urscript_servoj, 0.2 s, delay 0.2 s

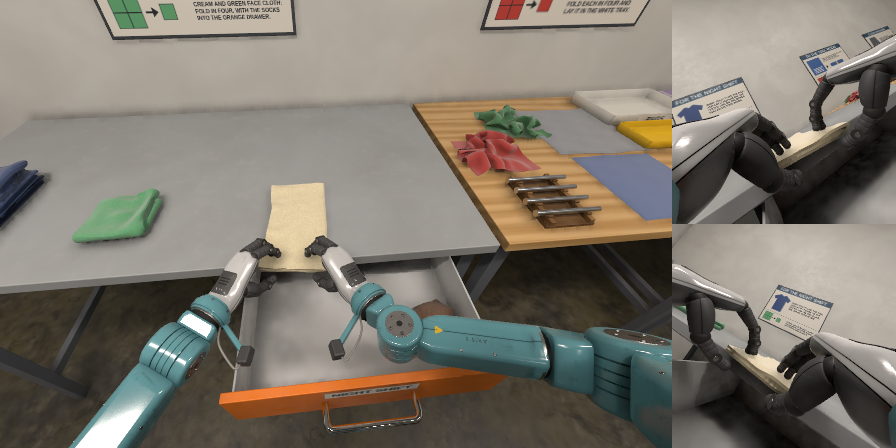R joints 46 32 -80 106 -48 -44 108, 524 0 825, 59 47 -66, 68 17 72, 36, tips 15 21 125, 21 72 125, 4 72 125. L joints 10 23 -27 110 5 -14 28, 528 85 826, 59 -47 -66, -68 17 -72, 36, tips 15 -22 124, 21 -72 125, 4 -72 125. Torso joints 250. Base. Head -6 46. Camera 172 -8 1306, 69 -7 -72, -10 -99 0
servoj([0.8093, 0.5619, -1.4030, 1.8435, -0.8458, -0.7670, 1.8815]) # right
rq_move(159) # right
set_thumb([0.015, 0.021, 0.125]) # right
set_index([0.021, 0.072, 0.125]) # right
set_middle([0.004, 0.072, 0.125]) # right
servoj([0.1734, 0.4012, -0.4735, 1.9116, 0.0813, -0.2448, 0.4943]) # left
rq_move(160) # left
set_thumb([0.015, -0.022, 0.124]) # left
set_index([0.021, -0.072, 0.125]) # left
set_middle([0.004, -0.072, 0.125]) # left
set_torso([0.250])
set_base([0.000, 0.000, 0.0000])
set_head([-0.1012, 0.7993])

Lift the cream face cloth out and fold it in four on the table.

servoj([0.7969, 0.5549, -1.3997, 1.8211, -0.8706, -0.7561, 1.9002]) # right
rq_move(160) # right
set_index([0.021, 0.073, 0.125]) # right
set_middle([0.003, 0.072, 0.125]) # right
servoj([0.1668, 0.3967, -0.4743, 1.8929, 0.0774, -0.2241, 0.4913]) # left
rq_move(158) # left
set_index([0.021, -0.073, 0.126]) # left
set_middle([0.004, -0.073, 0.126]) # left
set_head([-0.1021, 0.8008])
